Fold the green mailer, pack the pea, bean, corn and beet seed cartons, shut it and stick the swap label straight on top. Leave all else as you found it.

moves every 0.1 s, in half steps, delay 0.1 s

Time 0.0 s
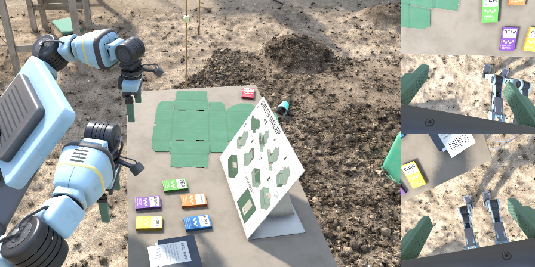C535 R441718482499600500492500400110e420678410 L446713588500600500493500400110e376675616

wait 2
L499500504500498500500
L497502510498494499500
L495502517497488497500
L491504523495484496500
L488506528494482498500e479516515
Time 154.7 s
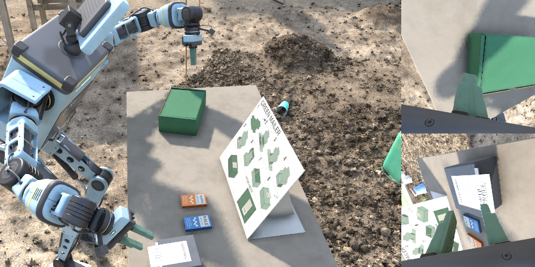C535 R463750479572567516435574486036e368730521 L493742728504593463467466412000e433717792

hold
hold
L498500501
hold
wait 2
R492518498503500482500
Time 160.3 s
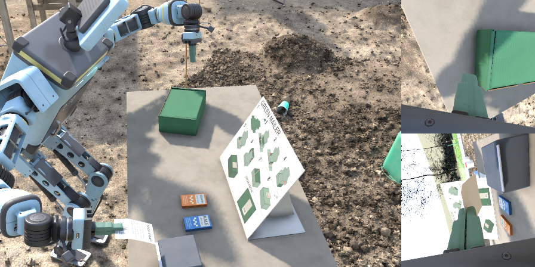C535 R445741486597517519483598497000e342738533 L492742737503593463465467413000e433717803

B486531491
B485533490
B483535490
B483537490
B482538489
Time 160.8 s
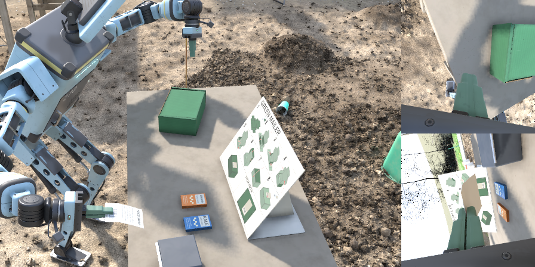C535 R436741501597517516483598497000e335738549 L491742750502593463462467414000e435717816

B482538489
B482538489
B483538489
B483537489
B483536490
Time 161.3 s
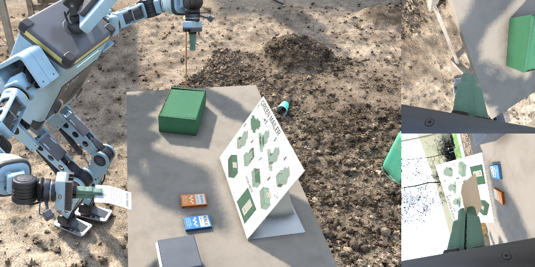C535 R426741520598517512483598498000e327738573 L491742767500593463458466416000e437717835

B484534490
B485532491
B486530492
B487527493
B489523493
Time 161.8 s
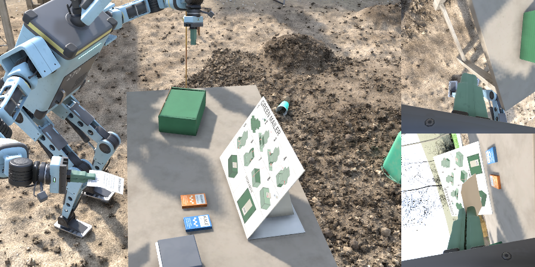C535 R418741537598517509483598498000e321738593 L492742782499593463455466417000e440717851

B491520494
B493516495
B494513496
B496509498
hold
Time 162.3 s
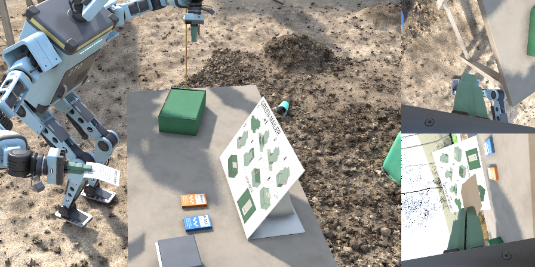C535 R414741546598517507483598499000e318738605 L493742789498593463454466418000e443717860

hold
L501500496
hold
hold
hold
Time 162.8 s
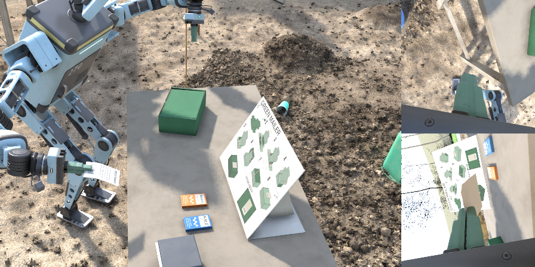C535 R414741546598517507483598499000e318738606 L493742789498593463454466418000e443717861

hold
R503500503499500502500 L500500494
R519492526501502511500 L500500463500498500500
R541482553503502520500 L501500425500494500500
R559476577504504528500 L503500395500492500500
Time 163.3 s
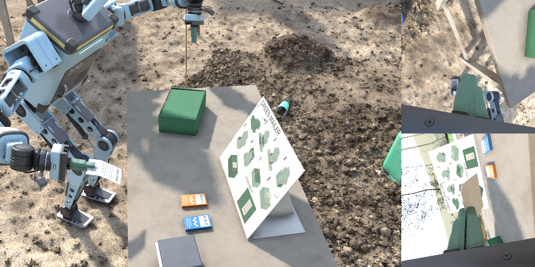C535 R417739550597523506477597499000e316737606 L493742784499593463455466417000e444717860

R568474590505504533500 L502500378500490500500
R570472597503504532500 L502500371498490499500e557492419
R567474599504504530500 L502500370498490499500
R564476604503506526500 L502500370498490499500
R561482607502506521500 L501502373500490500500
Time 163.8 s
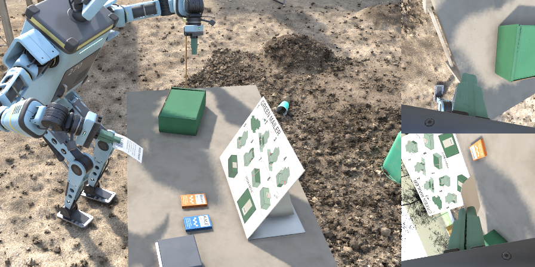C535 R435733575587549504451587504000e319730604 L493742751502593463463466414000e459716839

R556488610502504513500 L502500392500490500500
R551494612500504506500 L501498417498492499500e519490433
R545498617499504502500 L501500454
R545498619500504500500e551510502
R545498619498504499500e563512506
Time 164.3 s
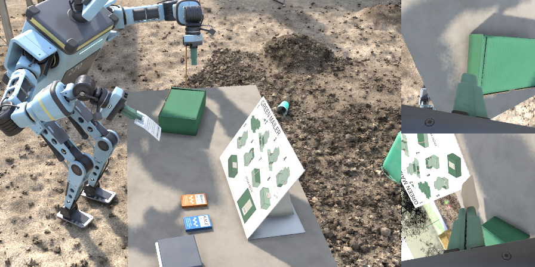C535 R449731606582557500443582506000e333732603 L494742729504593463468466411000e467715818

R545500619498506499500e574512509
R545502617498506499500 L500500500
R543502619499504498500
R538508619498504491500
R532514620496504484500e574530532
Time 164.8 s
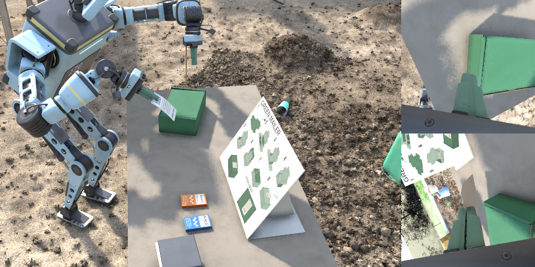C535 R461731638583556495445583507000e354736607 L494742729504593463468466412000e467715818

R525518622496504478500e567538536
R519522620495506474500e568550547
R516526619494506469500e563562556
R516528617493504467500e562566568
R520532610493504467500e553582582
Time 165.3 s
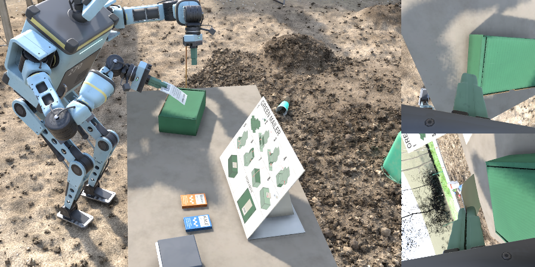C535 R467738673594532488469595505000e376752622 L494742729504593463468466412000e467715819

R525538595496504472500e537592590
R530546556497504482500e511584576
R533548522498502491500e494558548
R522532502e492528521
R509510498
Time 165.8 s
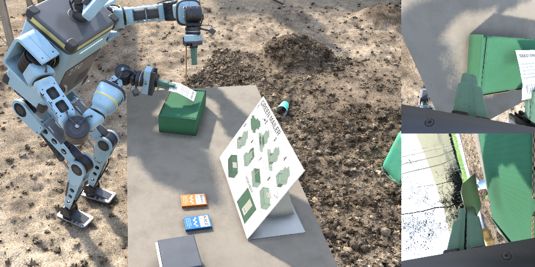C535 R474749687597518485483598503000e380769638 L494742729504593463468466412000e467715819

R501502498498500499500
hold
hold
R498518493500502500500 L505506468507496496536
R496534486500504500500 L509512434517490490500
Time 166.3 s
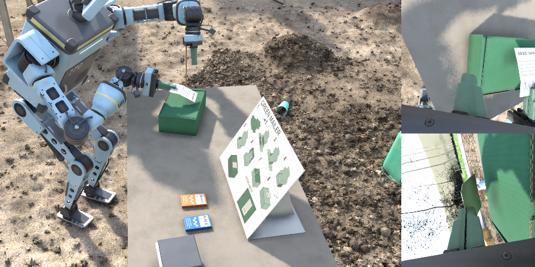C535 R475749687597517485483599502000e379770638 L494742728505593463469466411000e467715819

R494538486e476526505 L511516405524486488500
R492532493e473532515 L513518391527484487500
R492528500 L514520387527484485500
R493526502 L513518389525484484500
R496516501 L506528400520488487500
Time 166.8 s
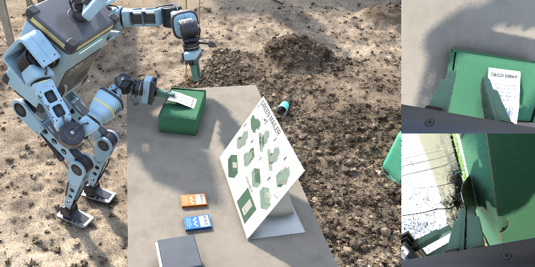C535 R473758685597517483483599503000e373776640 L497747702518597487478491403036e467709786

R498506501 L501536411513492491500
L498542429506496495500
L495544446
L496546470
L499544489e498516493
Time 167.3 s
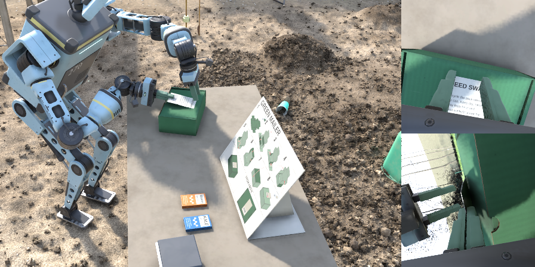C535 R472760685597517483483599503000e371777640 L497757682524597496483500401036e456712756

L500542500
L500536500
L502526501
L502528501
R498498501500500500500
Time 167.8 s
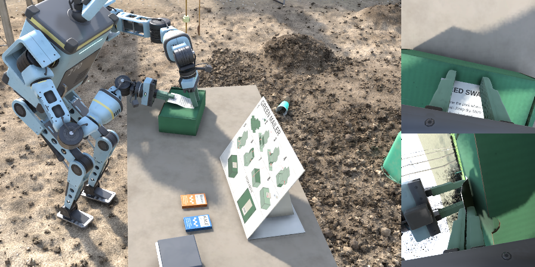C535 R473760685597517483483599503000e372777640 L497762682525597495483500401036e456714756

hold
R502502499
hold
hold
hold
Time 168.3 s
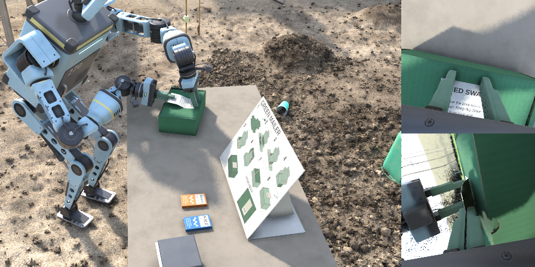C535 R473760685597517483483599503000e372778641 L497762682525597495483500401036e456715756

R502502499
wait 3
R502502499500500500514
L502526501
L502524501
hold
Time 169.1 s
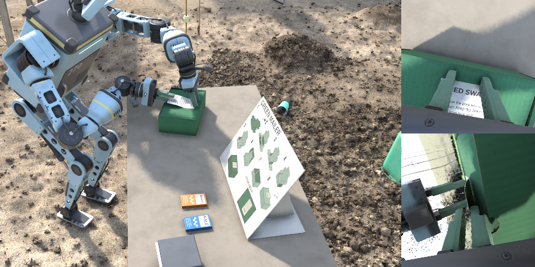C535 R472760685597517483483599503014e372778641 L497762682525597495483500401036e456715756

hold
hold
R500502500
R476500504
R454496501501500504500
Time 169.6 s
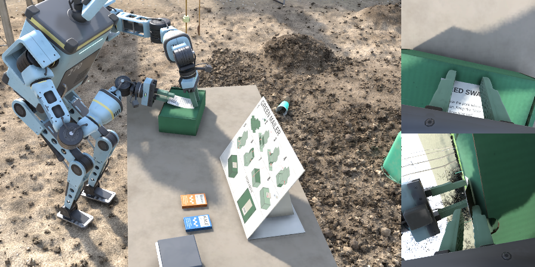C535 R472760685597517483483599503014e370778641 L497762682524597495483500401036e456715756

R451484473503502518500e488482469
R461472439507502533500e499458452 L502518501
R475466407508500544500e501454452 L502494501
R484466389508500550500 L496470501
R491464381509500548500 L470468504
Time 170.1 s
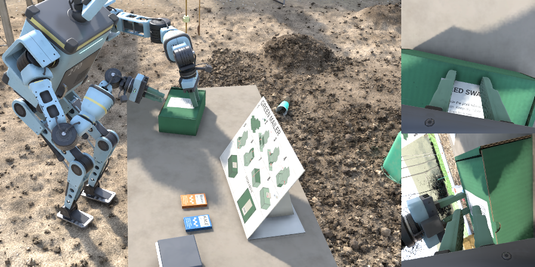C535 R462755674591538484463593507014e368773632 L497762682524597496483500401036e456714755

R492466383508500544500e499418439 L447490510
R496474399507500535500e496426449 L460518509
R498480420505500526500e499446468 L486534504
R498492456504500516500 L498536499
L500526500
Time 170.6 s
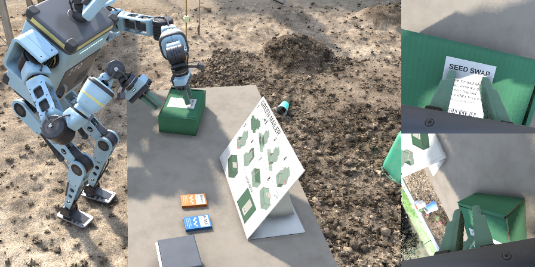C535 R460747646572569487432573512014e369755619 L489762683524597496483500401036e459714760

R500502500499500502500 L500522500
L500518500
L500494500
L496468501
L472466504
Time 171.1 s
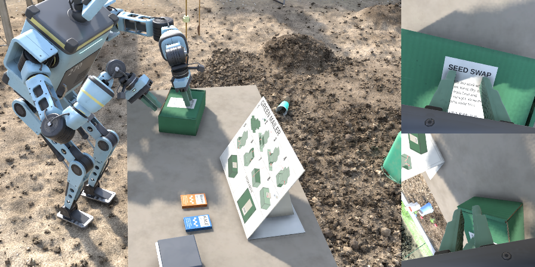C535 R460747644570571487430571512014e369753619 L489762683524597496483500401036e459715760

L448488508e508488515
L460518507
L487532502
L499536502
L500528500
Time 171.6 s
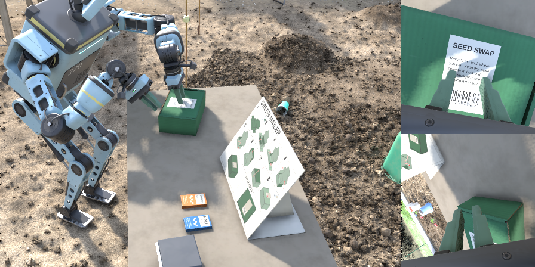C535 R460747644570571487430571512014e369753619 L481763684524597496483500401036e460715763

L500520500
L500516500
L500490500
L496466501
L472464504
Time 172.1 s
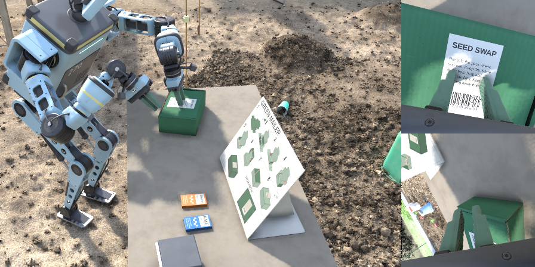C535 R460747644570571487430571512014e369753619 L481761684524597496483500401036e460713763

L450488508e505490512
L462518508e505502506
L487534502
L500534500
L500528500
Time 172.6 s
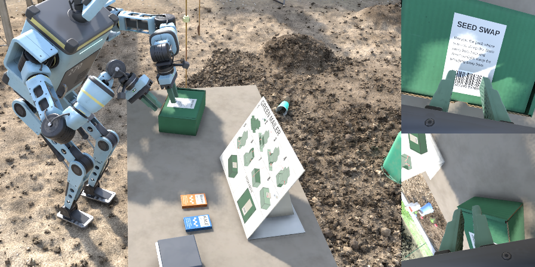C535 R460747644570571487430571512014e369754619 L474762685524597496483500401036e461714765

L500518500
hold
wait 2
R502502499
R503504497
hold
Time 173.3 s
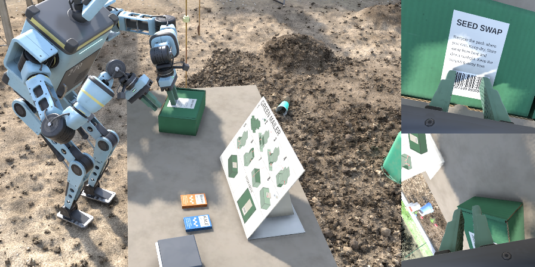C535 R459747644570571487430571512014e369754619 L474763685524597496483500401036e461715765

R503502497
hold
hold
R500500500500500500540 L500484500502500501524
R500500500500500500540 L505450506500500500500
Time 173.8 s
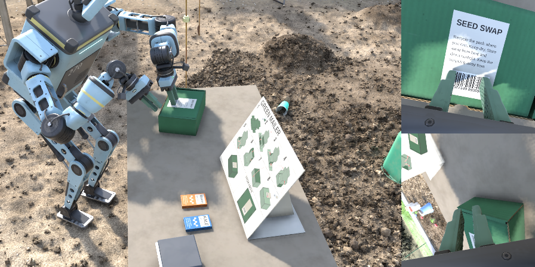C535 R460747644570571487430571512014e369754619 L474763686524597496483500401036e461714764

R500500500500500500540 L518430532491504504500
R500500500500500500532 L531436567485510508500e533474595
L548452595480514511500
L552464609477516514500
L553474613475518514500
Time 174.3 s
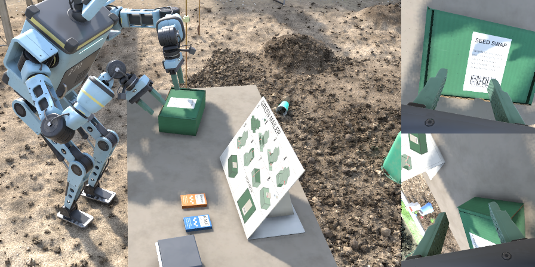C535 R460747644570571488431571512060e368753619 L480749698519597485477490403060e466709782

L551472611475516514500
L543478596480514513500
L533482574485512510500e491508581
L519490541
hold
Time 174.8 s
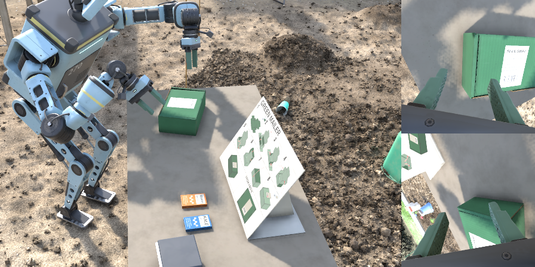C535 R460747644570571487430571512060e369754619 L492742725504593464466467412060e468715815

L501498498500500500500
hold
L500502500
hold
R499500502
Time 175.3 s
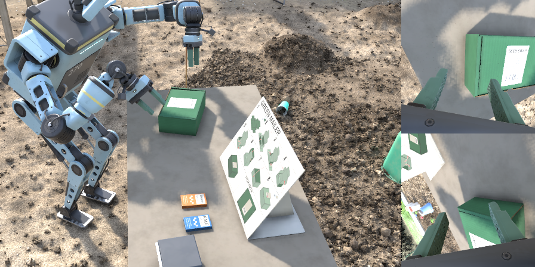C535 R460747644570571487430571512060e369754619 L493742727504593463466466412060e467715816

L500502500
R499498502
hold
hold
hold
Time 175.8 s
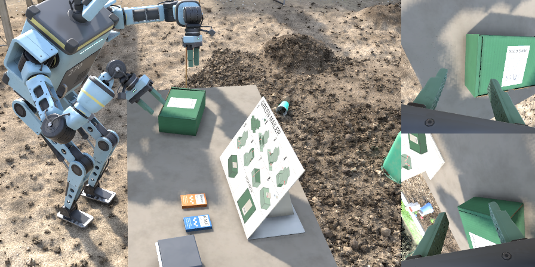C535 R460747644570571487430571512060e369754619 L493742727504593463466466412060e467715816

hold
hold
hold
hold
hold
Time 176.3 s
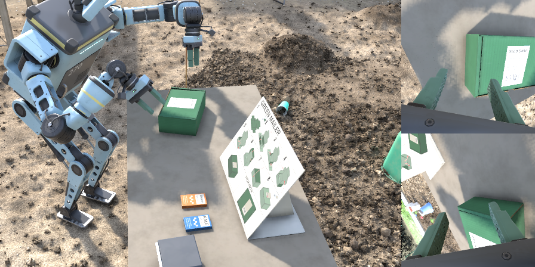C535 R460747644570571487430571512060e369754619 L493742727504593463466466412060e467715816

hold
hold
hold
hold
hold
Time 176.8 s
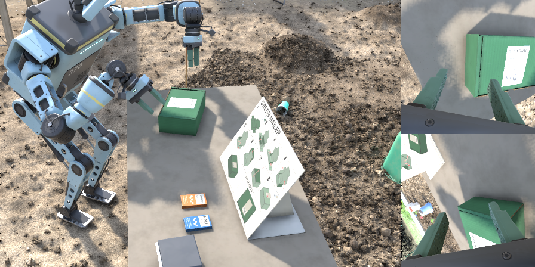C535 R460747644570571487430571512060e369754619 L493742727504593463466466412060e467715816

done
